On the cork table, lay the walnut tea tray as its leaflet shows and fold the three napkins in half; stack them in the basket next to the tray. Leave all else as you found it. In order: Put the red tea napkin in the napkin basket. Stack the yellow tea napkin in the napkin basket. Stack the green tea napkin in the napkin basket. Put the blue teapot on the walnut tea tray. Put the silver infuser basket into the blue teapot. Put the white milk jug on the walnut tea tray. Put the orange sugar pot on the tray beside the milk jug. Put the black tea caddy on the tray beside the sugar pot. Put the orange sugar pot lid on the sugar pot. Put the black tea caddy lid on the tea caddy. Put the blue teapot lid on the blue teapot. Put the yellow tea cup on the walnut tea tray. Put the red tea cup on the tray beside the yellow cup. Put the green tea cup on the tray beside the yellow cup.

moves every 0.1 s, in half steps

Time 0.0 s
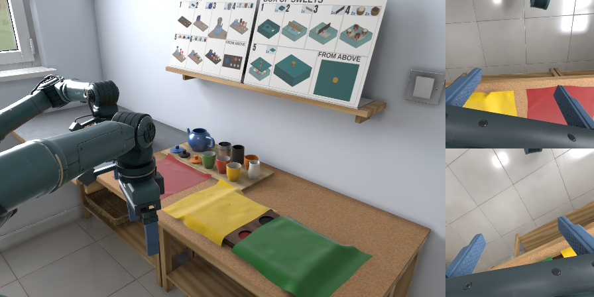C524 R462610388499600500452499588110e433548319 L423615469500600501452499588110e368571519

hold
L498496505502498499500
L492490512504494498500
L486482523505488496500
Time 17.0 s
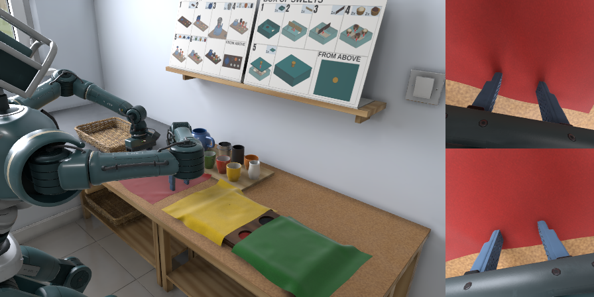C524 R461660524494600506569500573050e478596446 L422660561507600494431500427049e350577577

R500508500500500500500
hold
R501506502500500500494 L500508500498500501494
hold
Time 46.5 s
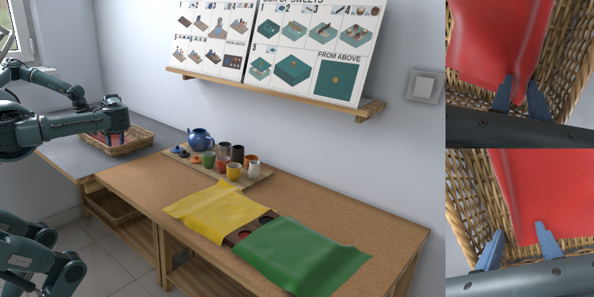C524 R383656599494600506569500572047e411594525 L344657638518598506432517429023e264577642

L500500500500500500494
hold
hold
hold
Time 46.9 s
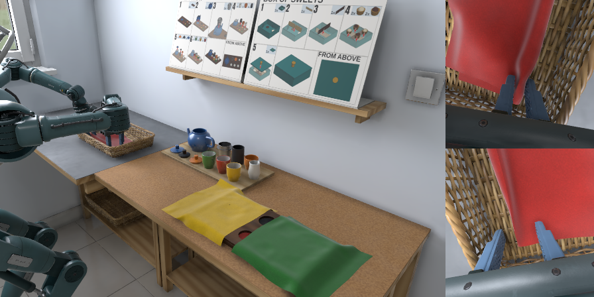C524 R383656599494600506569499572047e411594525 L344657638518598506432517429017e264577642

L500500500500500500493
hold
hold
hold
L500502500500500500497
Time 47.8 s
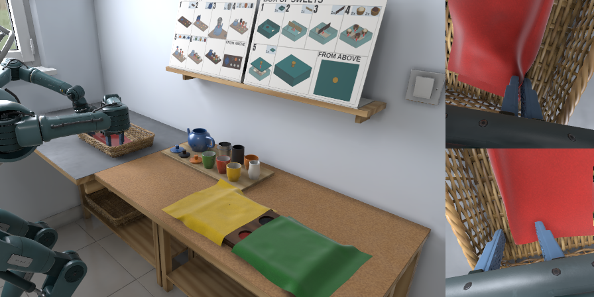C524 R383656599494600506569499572047e411594525 L344657638518598506432517429006e264577642

L500500500
hold
hold
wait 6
R500502500
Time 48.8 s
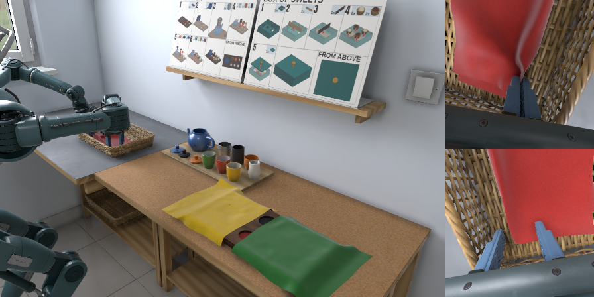C524 R383656599494600506569499572047e411594525 L344657638518598506432517429002e264577642

R500504500
R500506500
R500506500
R498506501
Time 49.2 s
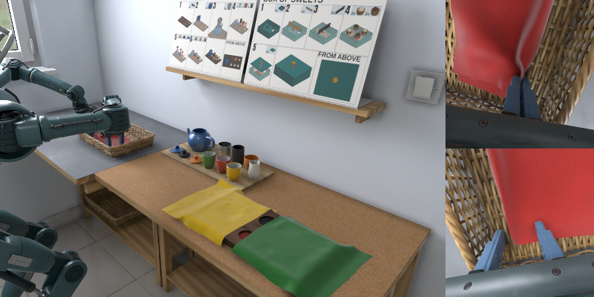C524 R383658599494600506569499572047e411595525 L344657638518598506432517429002e264577642

R498506501
R500508500
R500508500
R500508500500500500494
hold
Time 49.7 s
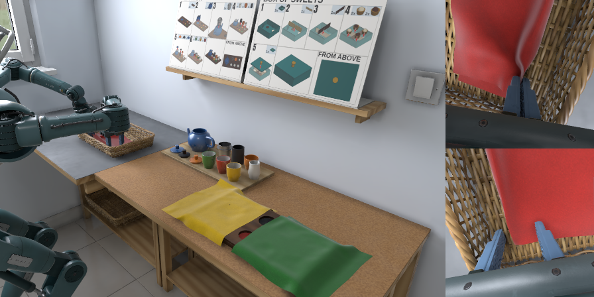C524 R383658600495600507569498572043e411595525 L344657638518598506432517429002e264577642

R499506498
hold
R499506498499500503494
hold
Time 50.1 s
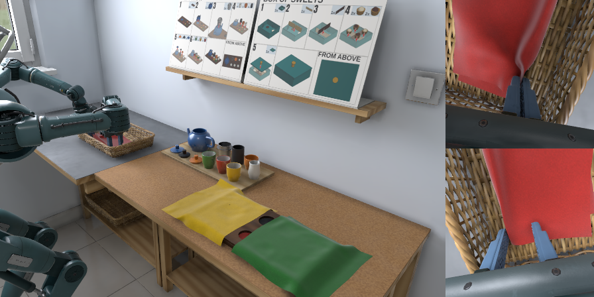C524 R383658600495600507569498572035e411595525 L344657638518598506432517429002e264577642

hold
hold
R500508500498500501492
hold
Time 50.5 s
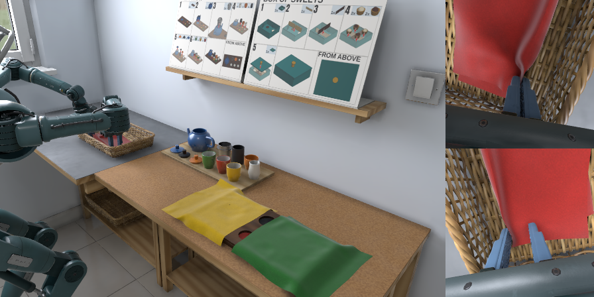C524 R383658600495600507569498572027e411595525 L344657638518598506432517429002e264577642

R499506498
hold
R499508498498500501494
R499506498
hold
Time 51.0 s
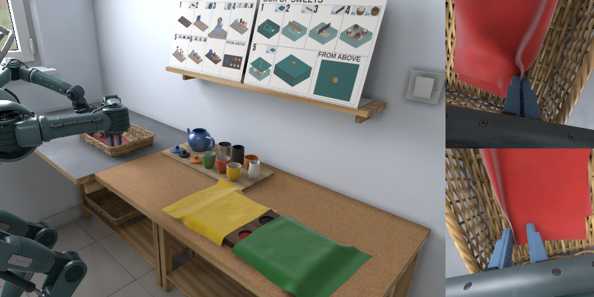C524 R383658600495600507569499572022e411595525 L344657638518598506432517429002e264577642

hold
R499508498498500501494
hold
R499506498
hold
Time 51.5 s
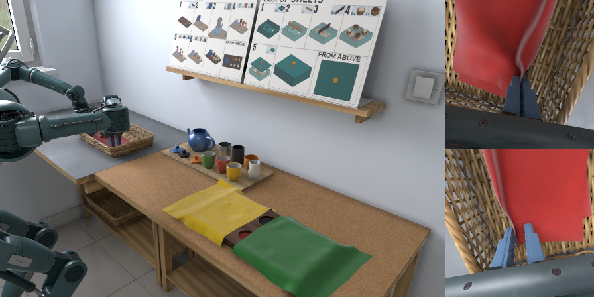C524 R383658600495600507569499572016e411595525 L344657638518598506432517429002e264577642

R499508498501500502494
hold
R499506498498500501500
hold
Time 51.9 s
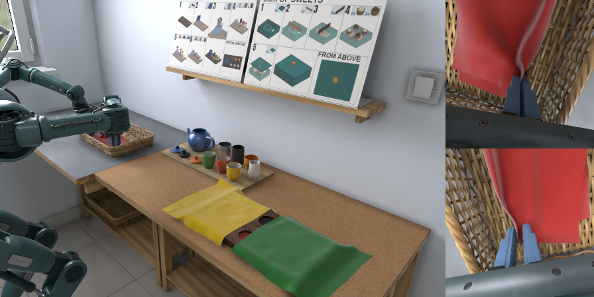C524 R383658600494600507569499572011e411595525 L344657638518598506432517429002e264577642

R500508500498500501496
hold
R499506498498500501503
hold
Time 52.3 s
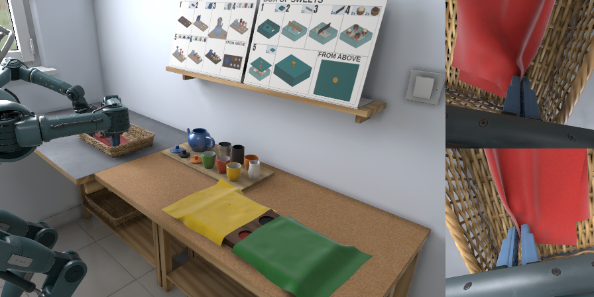C524 R383658599494600506569499572007e411595525 L344657638518598506432517429002e264577642

R500508500500500500495
hold
R499506498
hold
hold
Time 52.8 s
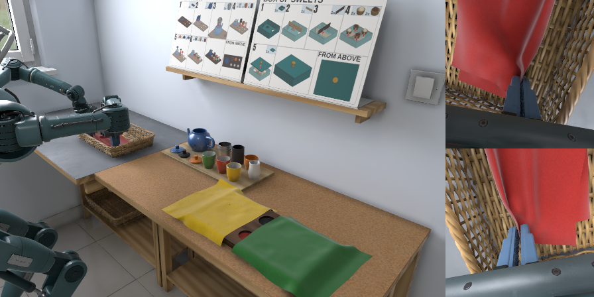C524 R383658599494600507569499572003e411595525 L344657638518598506432517429002e264577642

R500508500
hold
R500506500
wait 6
R500506500500500500510
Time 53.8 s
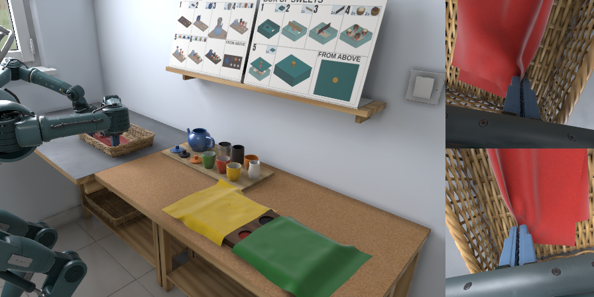C524 R383658600494600507569499572002e411595525 L344657638518598506432517429002e264577642

R500506500500500500506
hold
hold
R500506500498500501497
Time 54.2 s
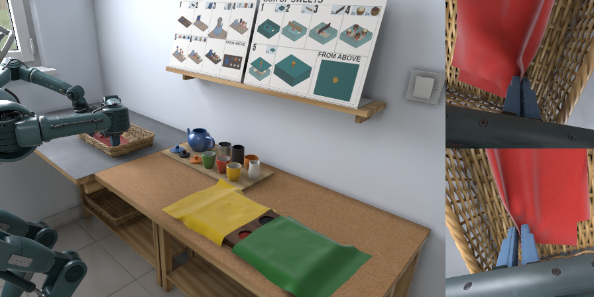C524 R383658600494600507569499572003e411595525 L344657638518598506432517429002e264577642

hold
R499506498500500500510
hold
R502506499
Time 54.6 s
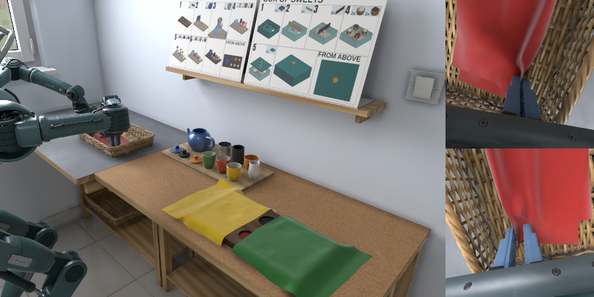C524 R382658599494600507569499572013e411595525 L344657638518598506432517429002e264577642

hold
R503506501500500500506
hold
hold
hold
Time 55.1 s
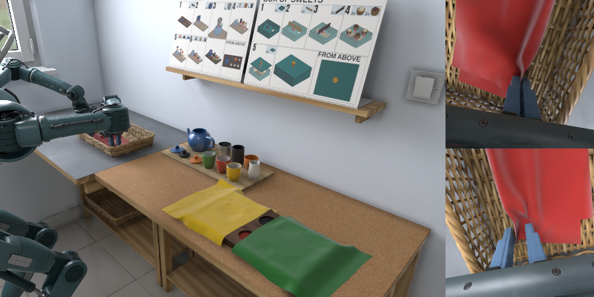C524 R382658599494600507569499572018e411595525 L344657638518598506432517429002e264577642

R502506499498500501507
hold
hold
hold
R500506500500500500507
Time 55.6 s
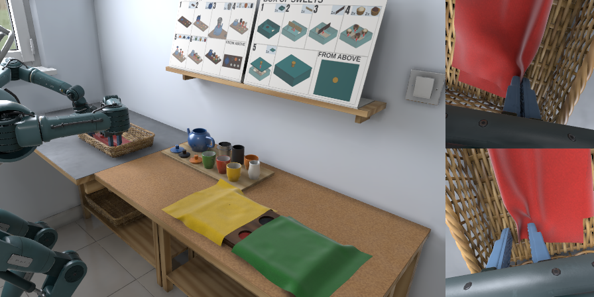C524 R383658599494600506569499572025e411595525 L344657638518598506432517429002e264577642

hold
hold
R503504501
R503504501501500502506
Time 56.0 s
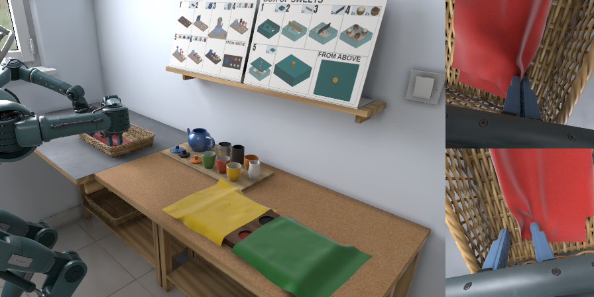C524 R383658599494600507569499572036e411595525 L344657638518598506432517429002e264577642

hold
R500506500
hold
R500506500498500501507
hold
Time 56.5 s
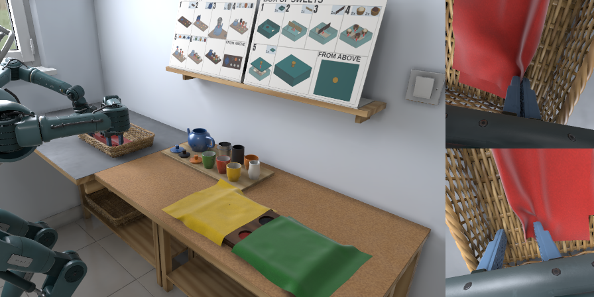C524 R382658599494600507569499572045e411595525 L344657638518598506432517429002e264577642

hold
R502504499500500500500
R502506499500500500506
hold
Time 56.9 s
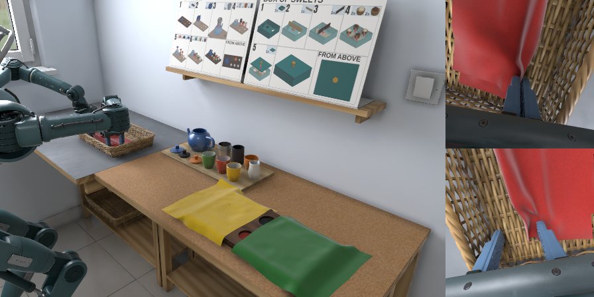C524 R383658599494600507569499573050e411595525 L344657638518598506432517429002e264577642

hold
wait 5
R500504500 L500502500500500500510
R500502500 L500502500500500500512
R503500501498500501500 L497500499
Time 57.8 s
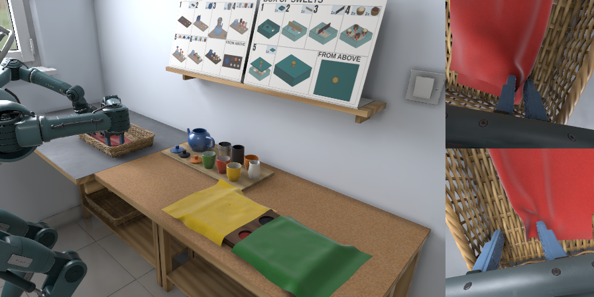C524 R383658599494600507569499572050e411595525 L344657638518598506432517429014e264577642

R503496501 L497496497500500500510
R500492500498500501500 L497496497
R500492500 L497496497501500502504
R501494502
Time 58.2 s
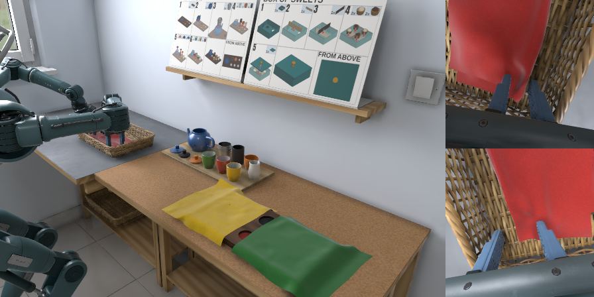C524 R383656600494600506569500572051e411595525 L343656637518598507432517429027e263577642

L499500498
R500498500 L499500498
hold
hold
hold
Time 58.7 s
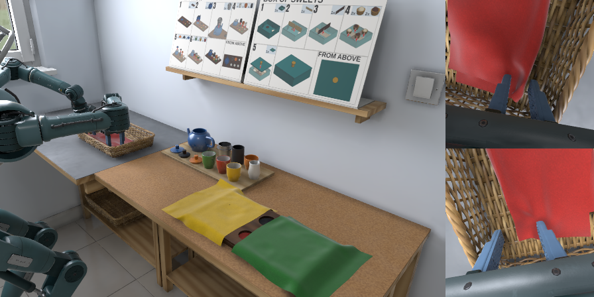C524 R383656600494600506569500572051e411594525 L343656637518598507432517429027e263577642

R500496500 L500496500
R500490500500500500495 L499488498
R501482502 L497480499499500498500
R502478504500500500494 L499476498
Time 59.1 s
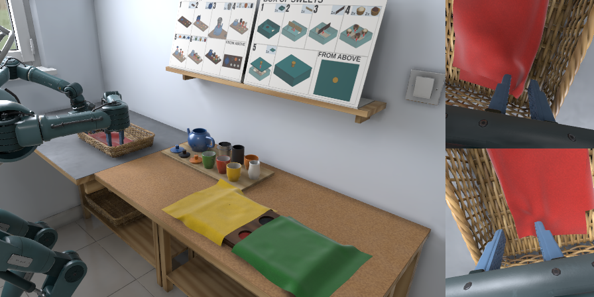C524 R383654600494600506569500572046e411593525 L342654637518598507432517428027e262576641

R505474507 L503474503498502501500
R510472509500500500497 L510472509497502503500
R512474512 L514472513495500504500
R515476515500500500497 L518474516493500505500
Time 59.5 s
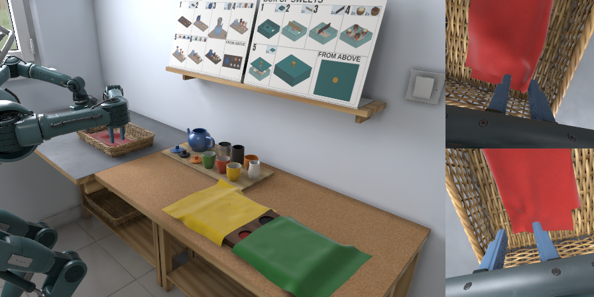C524 R385647602494600506569500572036e410591526 L345647639516599504432514428027e263574641

R519476518 L519476518493500505500
R517476519 L520478520496500506500
R517478519 L520478520496500506500
R519478518500500500495 L520478520493500505500
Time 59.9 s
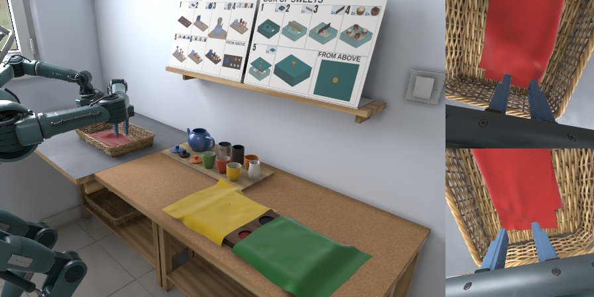C524 R389642606494600506569500572032e409588529 L349642643512599499431508428027e268573640

R519476518 L520478522493500505500
R517476519 L520478520495500504500
R516480517 L519480518495500504500
R513484514500500500496 L515482515495500504500
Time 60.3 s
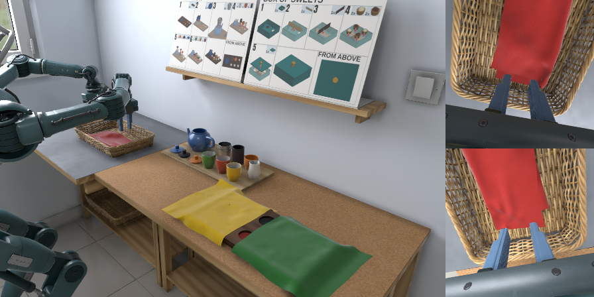C524 R393637610493600506569500572027e406586532 L353637648508600495431502428027e274573639

R511488510 L512486512
R508490508 L508492508499500503500
L504496505
L501498502500500500500
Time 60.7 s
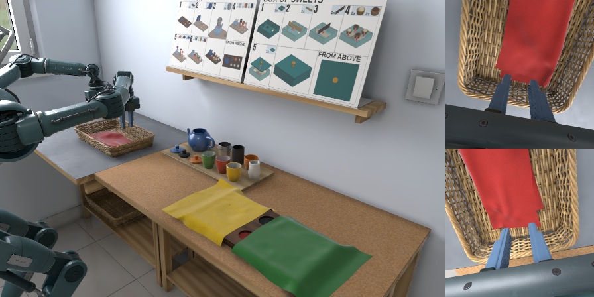C524 R394635612493600505569501572027e405585534 L355635649506600494431500428027e278573639

L500500500
hold
R502502499500500500497 L500502500500500500497
R503506503502500499497 L501506502500500500497
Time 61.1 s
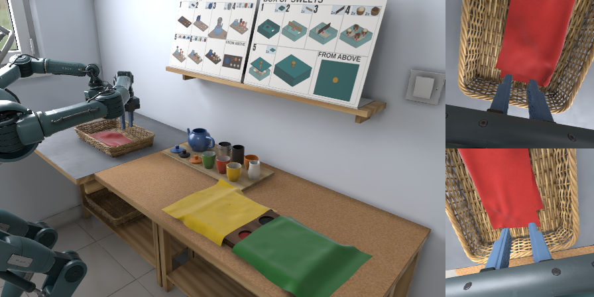C524 R394635612494600506569500572027e405585533 L355635649507600494431500428024e278573639

R503510507 L503510503501500497497
R504518514504500498497 L506518504
R505524517506500498492 L505524507501500497495e503506501
R508530518506500498500 L507530506500500496500e503506501
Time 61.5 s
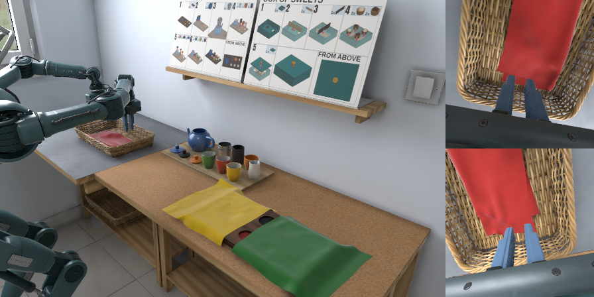C524 R395639614495600508569498572016e405587534 L356639650508600495431502428016e278574639

R509532520507500497495 L509532505500500496495
R509534525507500497500 L509534507502500495500
R509534525507500497497 L510532509502500495497
R508532523507500497500 L509532507502500495500
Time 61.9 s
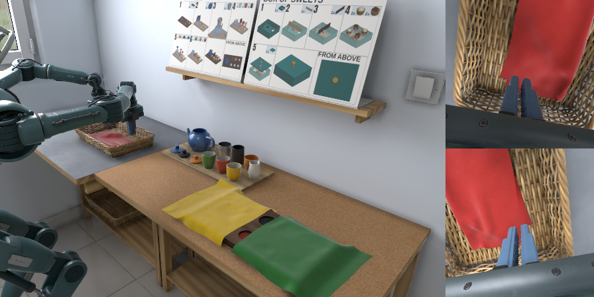C524 R397647620497599514569492572006e403591536 L358647652512599496431505428006e279578640

R508532523507500497494 L509534507502500495494
R507530521507500497500 L509530505500500496500
R506526519506500498500 L507526506500500496500
R506520513504500498500 L506518504
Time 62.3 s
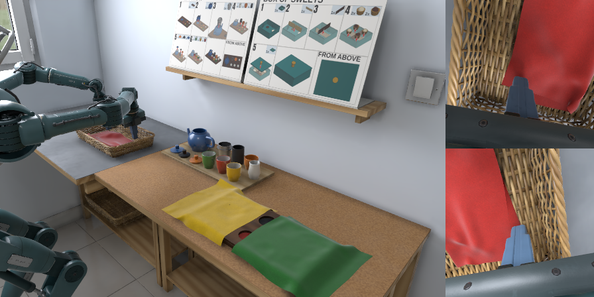C524 R399654624499598518569487572000e402595538 L360654653516599496431508428000e280581640

R504512509504500498500 L503514503
hold
R500502500
hold
R500500500
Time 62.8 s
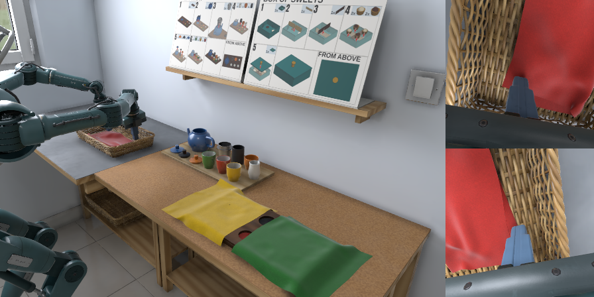C524 R399655625499598520568486572000e401596539 L360655653516599497431508428000e280582640

hold
R497502499 L500502500
hold
R499504498 L500504500
R500504500 L502504499
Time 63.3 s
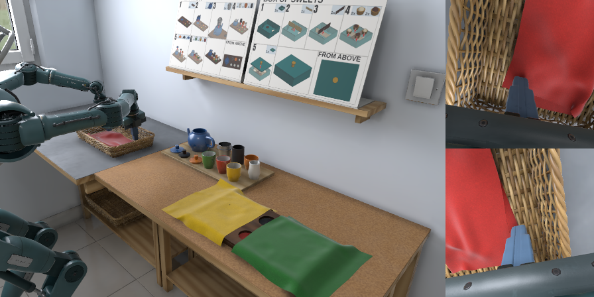C524 R399655625499598520568486572000e401596539 L360655653516599497431508428000e280582640

R500506500 L502504499
L500504500
R500504500 L500504500
R501504502 L500504500
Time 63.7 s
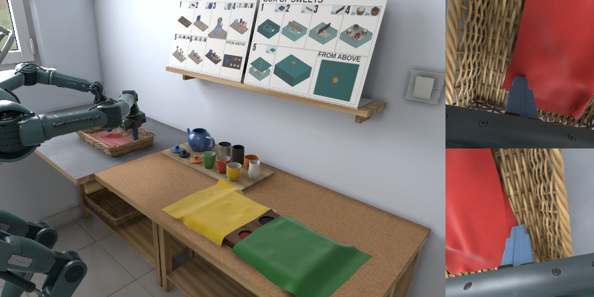C524 R399656625499598520568486572000e401597539 L360656653516599497431508428000e280583640

R499504503
R498504501 L502504499
R500504500 L502504499
R501504502 L500504500
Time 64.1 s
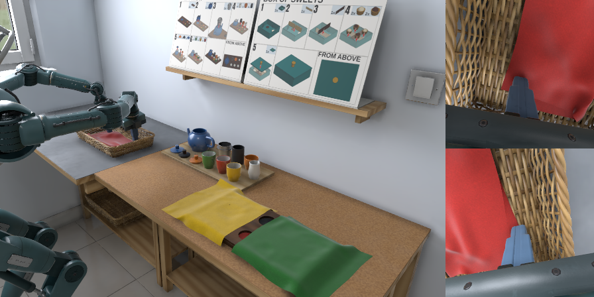C524 R398657625499598520568486572000e401597539 L360657653516599496431508428000e281583640

R501506502 L500504500
hold
L501504502
L501506502
R502506499 L498504501
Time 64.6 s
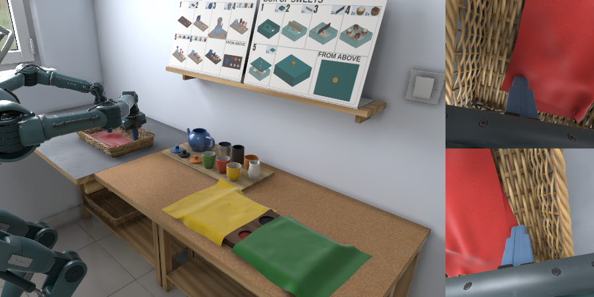C524 R399657625499598520568486572000e401597539 L360657653516599497431509428000e281584640

R503504497 L494504502
R505506496 L493506503
R507506495 L493504503
R507506495 L491504504
